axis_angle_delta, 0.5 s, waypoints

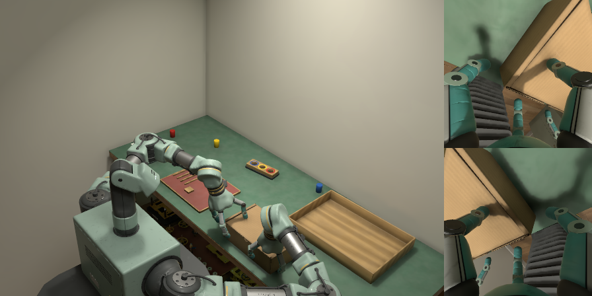R 482 -114 867, 24 22 -95, -91 -30 -29, 104, tips 0 -61 147, 51 30 147, -52 30 147. L 484 96 867, 24 -22 -95, 91 -30 30, 104, tips 0 61 146, 51 -30 147, -52 -30 147. Base. Camera -423 -902 2016, 56 65 -52, 77 -64 2

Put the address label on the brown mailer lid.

right position: 0.7 -1.4 5.7; rotation: 0.77 0.12 -0.63 5.7; gripper: 9.1; thumb: 0.0 0.7 0.0; index: -0.5 -0.3 0.0; middle: 0.6 -0.3 0.0
left position: 1.2 1.7 5.7; rotation: 0.09 -0.73 -0.68 8.0; gripper: 9.1; thumb: 0.0 -0.7 0.0; index: -0.6 0.3 0.0; middle: 0.6 0.3 0.0
base: 0.0 0.0 0.0
